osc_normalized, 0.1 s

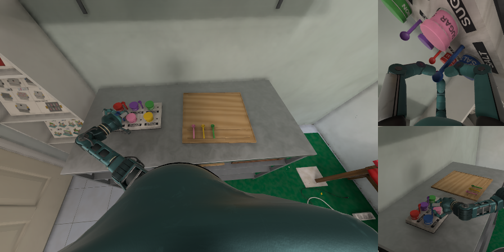R 641 291 102, 90 -5 -44, -7 96 -26, 22, tips 0 -20 136, 14 8 134, -18 10 136. Base. Camera 98 -15 689, 53 -11 -84, -21 -98 0

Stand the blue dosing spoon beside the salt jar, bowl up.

[0.004, 0.002, -0.028, -0.005, 0.008, 0.000, 0.90, 0.000, 0.000, 0.000, 0.000, 0.000, 0.000, 0.000, 0.000, 0.000, 0.000, 0.000, 0.000]
